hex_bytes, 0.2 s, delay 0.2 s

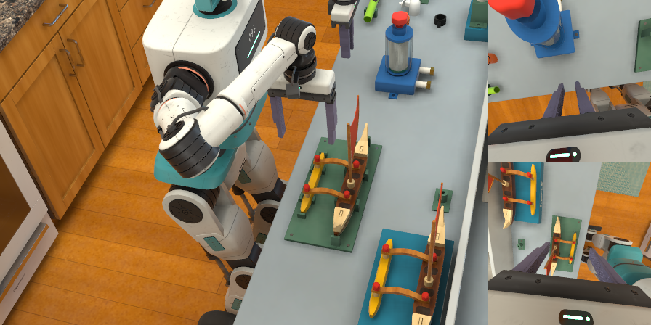R -13 1071 1086, 1 100 0, -95 1 32, 100. L 118 1250 1584, 0 100 0, -33 0 -95, 28. Base. Camera 1368, -10 72 69, 99 14 0

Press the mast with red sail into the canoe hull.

done
